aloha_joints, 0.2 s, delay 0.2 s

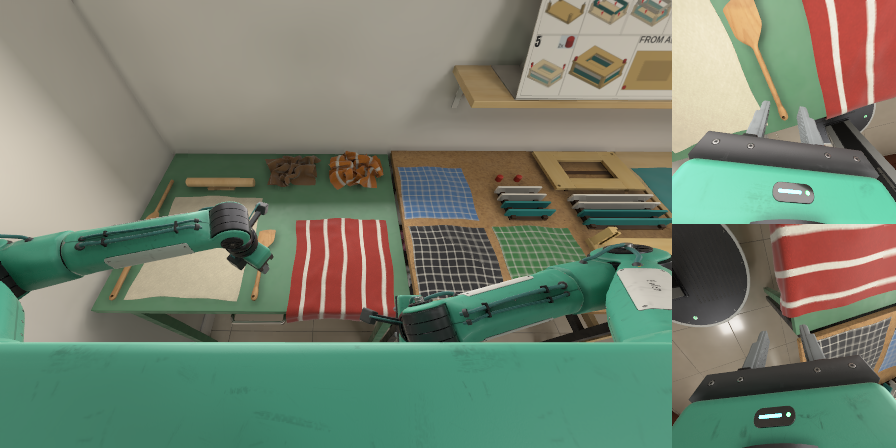R joints 51 43 -105 144 23 -95 15, 283 -149 876, 29 -1 -96, 96 -1 29, 46. L joints 54 52 -82 126 55 -85 42, 427 208 887, 9 1 -100, -53 -85 -6, 41. Torso joints 726. Base. Head 0 55. Camera 126 0 1506, 57 0 -82, 0 -100 0
[0.938, 0.906, -1.435, 2.191, 0.954, -1.483, 0.729, 0.37, 0.883, 0.751, -1.838, 2.513, 0.399, -1.661, 0.261, 0.42, 0.726, 0.000, 0.000, 0.000, 0.000, 0.961]

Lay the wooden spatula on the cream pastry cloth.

[0.917, 0.888, -1.375, 2.044, 1.023, -1.466, 0.855, 0.37, 0.883, 0.751, -1.839, 2.513, 0.398, -1.662, 0.261, 0.42, 0.726, 0.000, 0.000, 0.000, 0.000, 0.961]
